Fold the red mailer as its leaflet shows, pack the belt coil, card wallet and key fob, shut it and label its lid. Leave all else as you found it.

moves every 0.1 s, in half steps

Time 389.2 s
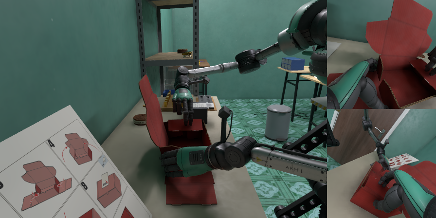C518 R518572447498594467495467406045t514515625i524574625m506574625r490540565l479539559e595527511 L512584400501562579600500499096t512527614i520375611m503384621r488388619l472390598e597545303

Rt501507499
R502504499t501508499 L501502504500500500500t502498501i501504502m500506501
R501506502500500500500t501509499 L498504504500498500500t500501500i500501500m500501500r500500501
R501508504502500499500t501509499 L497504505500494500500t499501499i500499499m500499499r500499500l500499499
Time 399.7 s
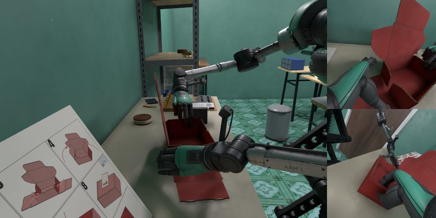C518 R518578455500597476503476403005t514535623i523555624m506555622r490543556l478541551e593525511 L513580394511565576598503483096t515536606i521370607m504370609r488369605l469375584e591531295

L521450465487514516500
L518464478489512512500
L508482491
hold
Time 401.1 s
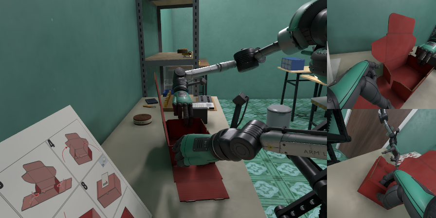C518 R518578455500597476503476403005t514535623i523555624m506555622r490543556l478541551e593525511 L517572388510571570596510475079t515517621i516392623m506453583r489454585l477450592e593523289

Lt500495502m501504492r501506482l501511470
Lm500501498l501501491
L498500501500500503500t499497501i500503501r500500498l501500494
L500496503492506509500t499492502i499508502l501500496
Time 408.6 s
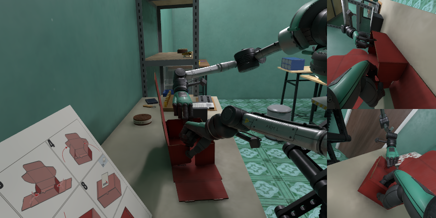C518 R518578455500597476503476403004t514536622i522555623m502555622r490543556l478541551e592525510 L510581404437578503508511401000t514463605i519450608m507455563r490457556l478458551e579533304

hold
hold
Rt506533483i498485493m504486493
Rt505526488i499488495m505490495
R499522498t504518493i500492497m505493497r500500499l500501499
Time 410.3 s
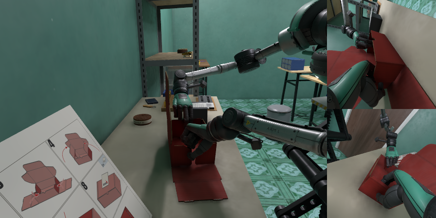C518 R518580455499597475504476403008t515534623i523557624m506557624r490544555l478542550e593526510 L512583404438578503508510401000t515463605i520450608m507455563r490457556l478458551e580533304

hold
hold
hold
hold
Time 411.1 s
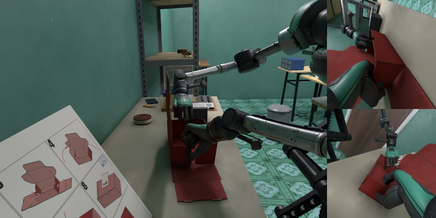C518 R518580455499597475504476403008t515534623i523557624m506557624r490544555l478542550e593526510 L511583404437578503508510401000t515463605i519450608m507455563r490457556l478458551e580533304

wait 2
Rt501509498i500497499m499497499r500499501l500499501 Lt503487492i503514490
Rt502517494i499493497m499493497r500499502l501499502 Lt501498499i501503499
Rt502521492i499491497m499492496r500499501l501499501 Lt500501500i500499500
Rt502522491i499490496m500490495 Lt500502500
Lt500503500i500498500
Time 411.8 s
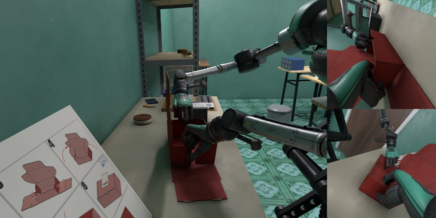C518 R518580455498597475504476403005t515535623i523555624m506556624r490543556l478541551e593526510 L511583404438578503508510401000t515464605i520449608m507455562r490457556l478458551e580533304

Rt503522492m500491496l500501500 Lt500503500i499497500
Lt501507501i499490500m500500502r500501502l500501502
Rt503522491 L497504500t501511501i498485500m500502508r500501504l500501503
Lt501509501i498487500r500503505l501502506
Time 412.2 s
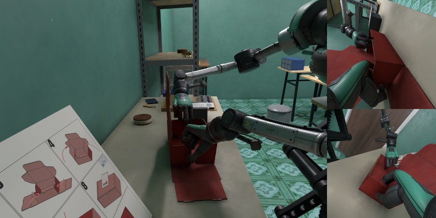C518 R518580455498597476504476403004t515536623i524555624m507555624r490543556l478542551e593526510 L511583404438578503508510401007t515470605i519442608m507455562r490458557l478458552e580533304

Lt501504501m500501512r500501506l501501503
Lt501499501m499499510r500500504l501502504
Lt501498500m499498510r500500504
L495510497m499498510r500500502l500501503
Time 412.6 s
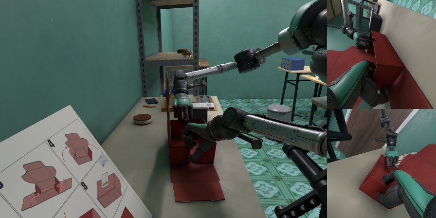C518 R518580455498597476504476403004t516536623i524555624m507555624r490543556l478542551e593526510 L512582404437578503508510401016t517475607i517432608m506456572r490459564l479461557e580533304

L492506496m500499509r500500502
L492500496m500499509
L493498495m500499506
L495494494m500499505
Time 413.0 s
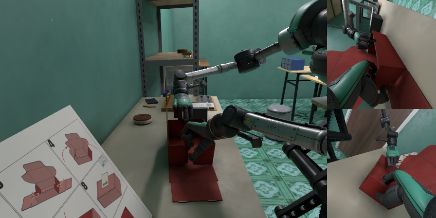C518 R518580455498597475504476403004t516536623i524556624m507555624r490543556l478542551e593526510 L512581403438578503508510401016t517474606i517431608m506456580r490460566l478461559e579532304

L494494492m500498502
L495494494m500499500
L497498497m500500499
L507498499m500501498
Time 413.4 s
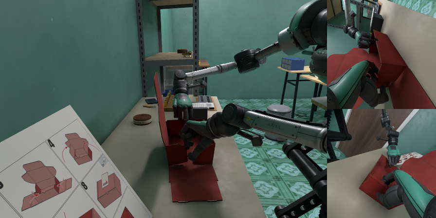C518 R518580455498597475504476403004t516536623i524556624m507555624r490543556l478542551e593526510 L511580402438578503508510401016t517474606i517431608m506455581r490459566l478461559e579531303

L530494499500502500500m500501496
L546494499m500500496
L538500500m500500496
L521504501
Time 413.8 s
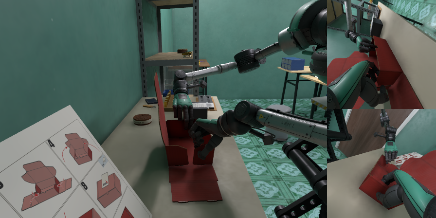C518 R518580455498597476504476403004t516536623i524556624m507555624r490543556l478542551e593526510 L519579402438578503507510401016t517474606i517431608m506455577r490459566l478461559e583531300

L508504501m500501498
L501502502
Lm500501499
hold
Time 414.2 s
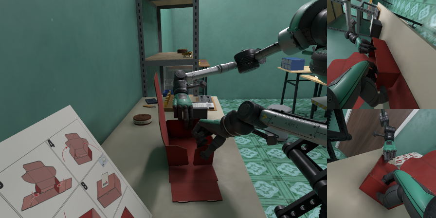C518 R518580455498597475504476403004t516536623i524556624m507555624r490543556l478542551e593526510 L520579402438578503507510401016t517474606i517431608m506456574r490459566l478461559e584532300

hold
hold
L496504501
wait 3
Lt501496500i501505500
hold
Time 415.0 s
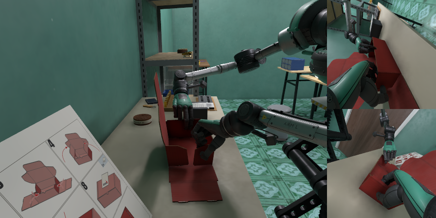C518 R518580455498597475504476403004t516536623i524556624m507555624r490543556l478542551e593526510 L520579402438578503507510401014t517474606i517433608m506456574r490459566l478461559e584532300

Lt501496500i501505500
Li500505500
Lt500498500i500505500
Lt500498500i501505500
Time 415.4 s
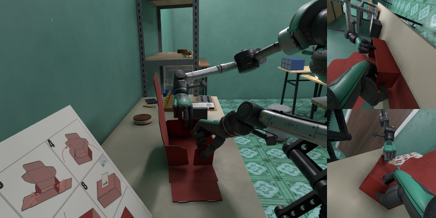C518 R518580455498597475504476403004t516536623i524556624m507555624r490543556l478542551e593526510 L520579402438578503507510401007t518470606i518439608m506456574r490459566l478461559e584532300

Li501505500
Lt500502500i501505500
Li500505500
Li500505499
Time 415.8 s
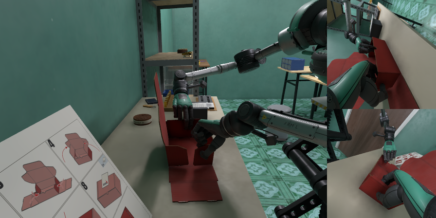C518 R518580455498597475504476403004t516536623i524556624m507555624r490543556l478542551e593526510 L520579402438578503507510401005t518470606i519445608m506456574r490459566l478461559e584532300

Lt500494498i500504497m500500499
Lt501485494i502510492m500500497r500500498l501499498
Lt502477489i504516488m500500497r500500497
Lt503476486i504516488m500500497r500500497l501499497
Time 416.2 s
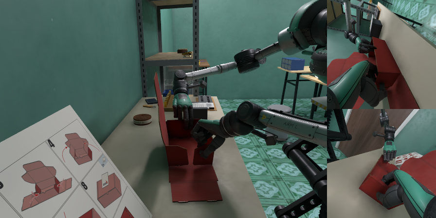C518 R518580455498597475504476403004t516536623i524556624m507555624r490543556l478542551e593526510 L520579402438578503507510401000t518466606i520451604m506455573r490459564l479460558e584532300

Lt503476485i504517488m500500497r500500497
Lt503475483i504518486r500500497l500500498
Lm500500497r500500497l500500498
L497504500500502500500i504519485m500500497r500500497l500500498
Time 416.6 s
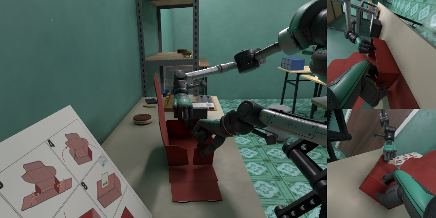C518 R518580455498597475504476403004t516536623i524556624m507555624r490543556l478542551e593526510 L520579402438578503507510401000t518465607i520451606m506454571r490460561l479460555e583532300

hold
L496504498m500500497r500499497l500499498
hold
hold
L492508499t503475481i504519484m500500497r499499499l500499499
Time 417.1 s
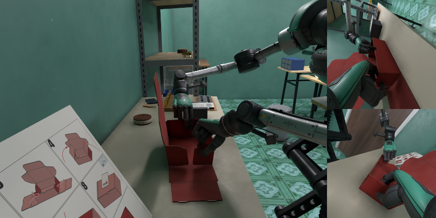C518 R518580455498597475504476403004t516536623i524556624m507555624r490543556l478542551e593526510 L520579402438578503507509401000t518465607i520451606m506453568r490459557l478459552e583531300

L484514503500504500500
L477520503500508500500
L480524504m500501499r500499499l500500499
L484526500
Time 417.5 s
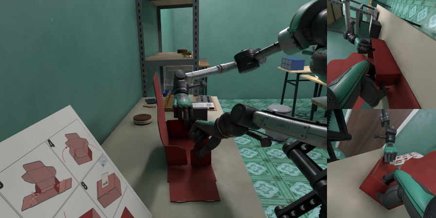C518 R518580455498597476504476403004t516537623i524556624m507555624r490543556l478542551e593526510 L518580403438578506503510401000t518465607i520451606m506452565r490458556l478458551e581531301

L489528496
Lt503475482i504518485m500502499
hold
hold
L492520496t502484490i503512492m500501500
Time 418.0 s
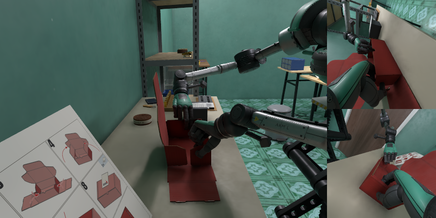C518 R518580455498597475504476403004t516536623i524556624m507555624r490543556l478542551e592526510 L517581404438578506503509400000t518465607i520451606m506452565r490457556l478458551e581531302

L495514497t500497499i500503499m500500501
L496510498t500501500i500500501
L497508500t500502500i500499501
L497506500t500502500i500498501
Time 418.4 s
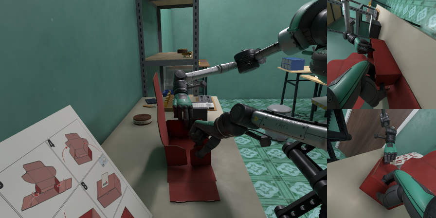C518 R518581455498597475504476403004t516536623i524556624m507555624r490543556l478542551e593526510 L517581404438578505503509400001t518467607i520450606m506451565r490457556l478458551e581531302

Lt501503500i500497500
L497504497t500507499i499489500m500501502r500502502l500501501
L496504495t499512500i498484501m500503505r500502506l501502505
L496498495t499512500i498485501m501505508r500500505l501501504
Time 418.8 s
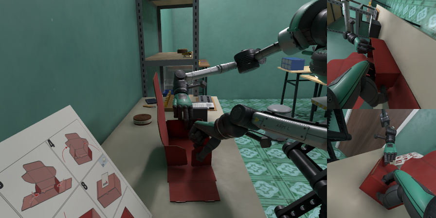C518 R518581455498597475504476403004t516536623i524556624m507555624r490543556l478542551e593526510 L517581403438578505503509401013t518474606i519440607m506453567r490459558l478460552e581531301

L491494495t499504500m500502505r500500503l500500504
L466492497500502500500t500498500i499497500m500501504r500500502l500501504e481482502
L443494497t500495500r500500502l501501504e468478511
L445498499500502500500m500501502r500500502
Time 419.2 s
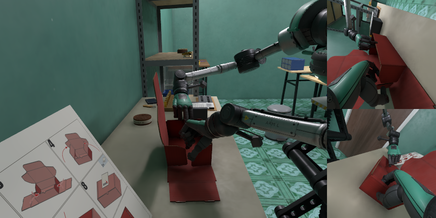C518 R518581455498597475504476403004t516536623i524556624m507555624r490543556l478542551e593526510 L510579402438578506502509400018t517476607i517432607m506456573r490459563l479461558e578528302

L463506502r500500502
L480504501t500499500r500500502l500500501
L493502501
Lr500501501
Lr500501501
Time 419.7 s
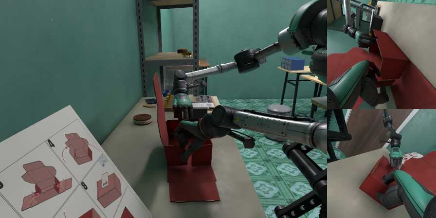C518 R518581455498597475504476403004t516536623i524556624m507555624r490543556l478542551e593526510 L506580402438578506502509400016t517475607i517432607m506457574r490460565l478461560e575527303

Lt500498500i500502501
Lt501495500i501505501
Li501505500
Li500506500
Lt500498500i500506500
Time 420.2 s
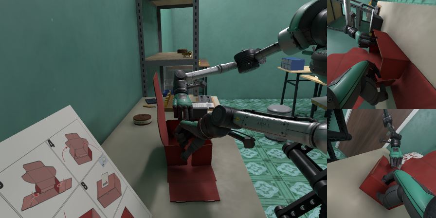C518 R518581455498597475504476403004t516536623i524556624m507555624r490543556l478542551e593526510 L506580402438578506502509400009t518471607i518436608m506457574r490460566l478461560e575527303

Li501505500
Lt500498500i501506500
Lt500497500i501506500
Lt500496500i500506500
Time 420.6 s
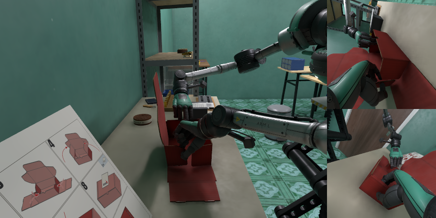C518 R518581455498597475504476403004t516536623i524556624m507555624r490543556l478542551e593526510 L506580402438578506502509400002t518468607i519444609m506457574r490460566l478461560e576527303

Lt500496499i500505499
Lt500500499i500501499
L497502500t500497497i501503497m500500499r500500499l500500499
Lt501492496i502507495m500500497r500500497l501500497
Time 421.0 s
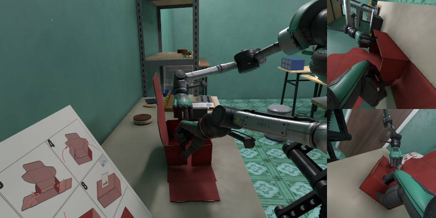C518 R518581455498597475504476403004t516536623i524556624m507555624r490543556l478542551e593526510 L506580402438578506502509400000t517465606i520449607m506456574r490460565l478461559e576527303

Lt502487493i503512492
Lt502488493m500500497r500500497l501499497
Lt501486493i501512493m500500497r500500497l501500497
Lt502486493m500500497l500500498
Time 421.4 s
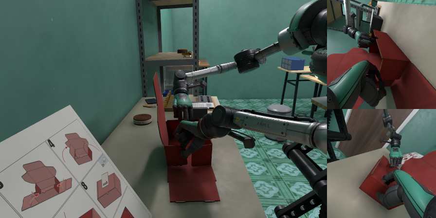C518 R518581455498597475504476403004t516537623i524556624m507555624r490543556l478542551e593526510 L507580402438578506502510400000t517464606i520449607m506456569r490460561l479461555e575527303

Li503513492m500500497r500500497l500500498
L497504500m500500497l500500498
L500510503m500500497r500499497l500499498
L504518507
L505524506m500500497l500499498
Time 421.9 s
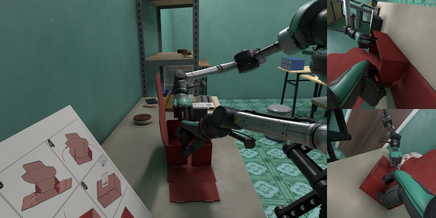C518 R518581455498597475504476403004t516537623i524556624m507555624r490543556l478542551e593526510 L507580403438578507501510400000t517464606i519449607m506456566r490460558l479460553e576528304

L505526503
R503522503 L501524502m500499498r500499499l500499499
R503526503
R503528503 L499520498
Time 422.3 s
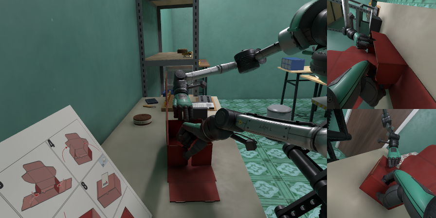C518 R518581455498597475504475403004t516537623i524556624m507555624r490543556l478542551e592526510 L508582404437578507502510401000t516463605i519449607m506455563r490458556l478459551e576530304

R503530503 Li503513491r499498499
R503532503
R503534503
hold
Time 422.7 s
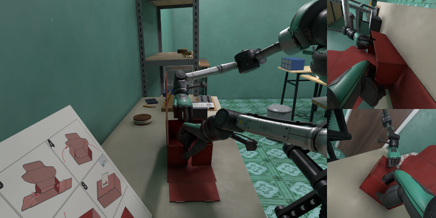C518 R518581455498597475504475403004t516537622i524556624m507555624r490543556l478542551e592526510 L508582404437578507502510401000t516463605i519449607m506455563r490457556l478458551e576530304

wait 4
R503534503t501516494i498492497m499493496 Lt504488494i503514490
Rt501513496i498493498m499495498
Rt500511497i498495499m499496498
Rt500509497
Rt500508498i499496499m500497499
Rt500507498
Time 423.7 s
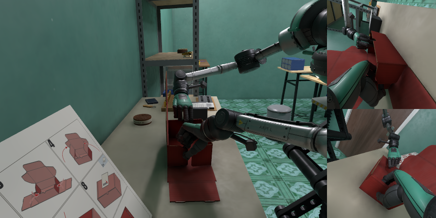C518 R518581455498597475504475403005t516536623i523557625m506556624r490543556l478542551e592526510 L508582404437578507502510401000t516463605i520449607m506455563r490457556l478458551e576530304

hold
Rt500506499m500497499
Rt500505499i500497499m500498499r500500499
Rt500502500i500499500m500499500r500500501
Rt500500499i500501500m500501500r500500501
Rt500499499i500502500m500502500
Rt500499500i500502500m500502500
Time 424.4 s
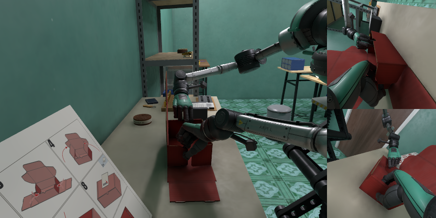C518 R518581455498597475504475403008t516534623i523558625m507557624r490544556l478542551e593526510 L508582404437578507502510401000t516463605i520449607m506455563r490457556l478458551e576530304

R501534504t500498500i500503500m500503500
Rt500494500i500507500m500508500r500499502l500499501 Lt505488495
Rt500489500i500509500m500510500r500497506l500500503
Rt499492501i500508500m500508501r500498506l500499504
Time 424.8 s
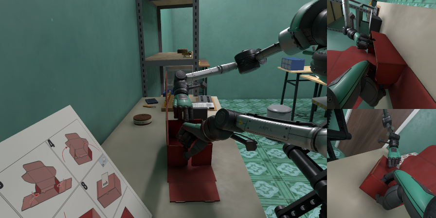C518 R518581455497597475504475403022t516528623i523565625m507565624r490543556l478542552e593526509 L508582404437578507502510401000t516463605i520449607m506455563r490457556l478458551e576530304

Rt499497501r500497510l501498506
Rl501497504
Rr500499508l501499502
R502532499r500499509l501500502
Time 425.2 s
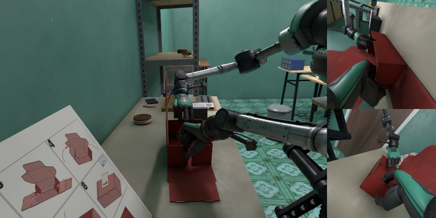C518 R518581455497597475504475403029t515525624i523569625m507569625r490540561l478539557e593526510 L508582404437578507502510401000t516463605i520449607m506455563r490457556l478458551e576530305

R502526499m500501500r500500510
R502518499r500500511
R502510496r500501511
R501500494t500499500r500503510
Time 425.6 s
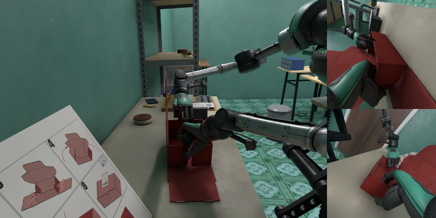C518 R518580456498597475503475403029t515525624i523569625m507569625r490538568l479539559e593526510 L508582404437578507502510401000t517463605i520449607m506455563r490457556l478458551e576530304

R501490494
R499482496
R499476498r499501500
R498476501r500499495e495484507
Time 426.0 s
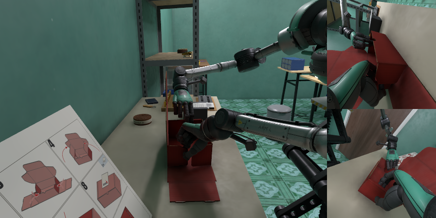C518 R519576455500597476503476403030t515524624i523569625m507569625r490541573l479540559e593525511 L508582404438578507502510401000t517463605i520449607m506455563r490457556l478458551e576530304

R497486500r500499494
R497496500r500500495
hold
Rr500500498
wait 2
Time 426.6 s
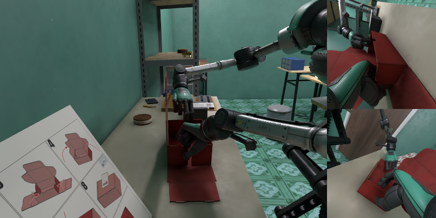C518 R518574455501597476503476403030t515524624i523569625m507569625r490540567l479540559e593523512 L508582404438578507502510401000t517464605i520449607m506455563r490457556l478458551e576530304

Li503514489
R496502501
hold
R497502500
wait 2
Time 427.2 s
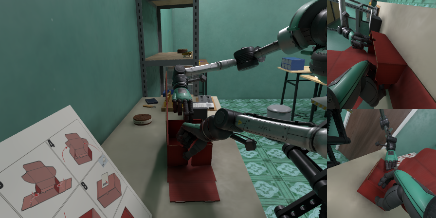C518 R518575455501597476503476403030t515524624i523569625m507569625r490540567l479540559e592523511 L508582404438578507502510401000t517464605i520450607m506455563r490457556l478458551e576530304

R496472495510498500500 L500514497t502494498i501507495
R497446490521496501500 L500510497t499500500i500501500
R504446473526504500500 L500508497t500501500i500499500
R516464456526514500500 L499504498t500502500i499498501
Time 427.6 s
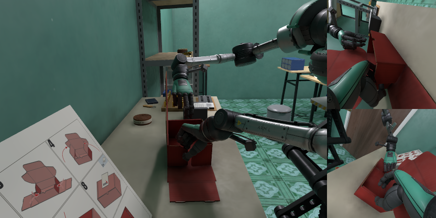C518 R519566452501600490501490400030t515524624i523569625m507569625r490540567l479540559e591519512 L508583404438578506502509400000t516464605i520449607m506455563r490457556l478458551e576530304

R521480447526520500500 L500498500t501503500i500497500
R519496448523520499500 Lt500503500i499497500
R513522459513514500500 Lt500506501i498490500m500501504r500502504l500501501
R507544471506506501500 L503494500t500504501i498491501m500502507r500501503l501502505
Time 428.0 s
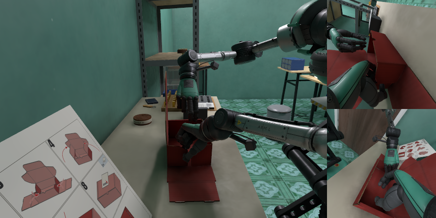C518 R522567442500600504489504401030t515524624i523569625m507569625r490540567l479540559e589516512 L508582404438578506502509400006t517470606i519442607m506456565r490458558l478459552e576529304

R502554480e494514489 L516472500t501501501m500502507r500502507l500501504
R500550484 L528448500t501498500m500500506r500500504l500501503
R501530492 L536434496502500496500m500499505r500500504l500500502
L535434489504500492500t500499500m500500502r500500502
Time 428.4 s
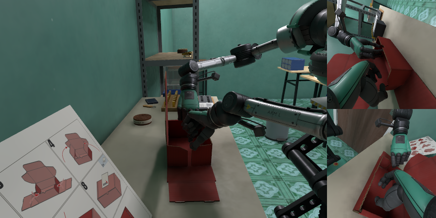C518 R522575439500600504489504401030t515524624i523569625m507569625r490540567l479540559e588519510 L514571403440579507502510401007t517469606i518438608m506457573r490459563l478460556e578526301

L521456475503498482500m500499502r500500502l501500502
L504480463506496472500r500500502
R500502500 L491492458508496465500l501500502
L487498456508496465500r500501501
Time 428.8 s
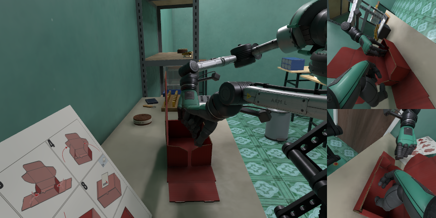C518 R522576440500600504489504401030t515524624i523569625m507569625r490540567l479540559e589519510 L515567395457590509507513401007t517469606i518438608m506456574r490459565l479461558e579518295

L489498455508496465500
L490498456508496465500l500500501
L491498458509496467500
L490500456509496467500
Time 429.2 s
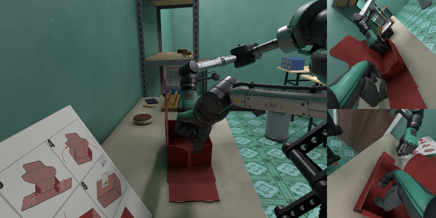C518 R522576440500600504489504401030t515524624i523569625m507569625r490540567l479540559e589519510 L514567386480597514513517402007t517469606i518438608m506456574r490460566l478461559e580515293

L491500458509496467500
L491500464507496471500
L495500478503498482500
hold
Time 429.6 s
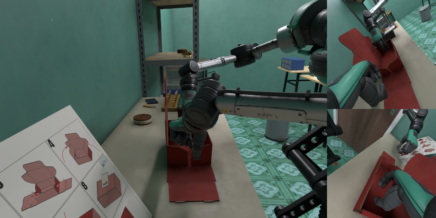C518 R522576439500600504489504401030t515524624i523569625m507569625r490540567l479540559e589519510 L513567380496598517518518403007t517469606i518438608m506456574r490460566l478461560e579515293

hold
hold
hold
hold
R502498499 L504498499
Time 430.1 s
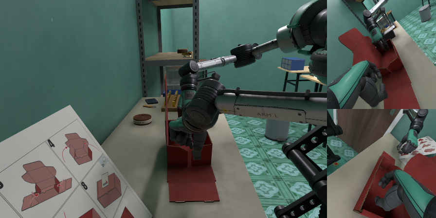C518 R522576440500600504489504401030t515524624i523569625m507569625r490540567l479540559e589519510 L513567380496598517518518403007t517469606i518438608m506456574r490460566l478461560e579515294

hold
hold
hold
R500524500t500494500i500506500m500506500 L499522477t500506500i499494500
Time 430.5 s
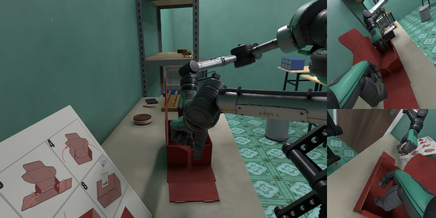C518 R522576439500600504489504401031t515524624i523569625m507570625r490540567l479540559e589519510 L513567379496598517518518403007t517469606i518437608m506456574r490460566l478460560e580515293

R501550502500502500500t500490500i500510500m500510500 L497546456t499511501i498489500
R503558500 L497562448t498513502i498485500e515506493
R502552499 L498568453t498510501e509508498
R499544498 L499572467500502500500
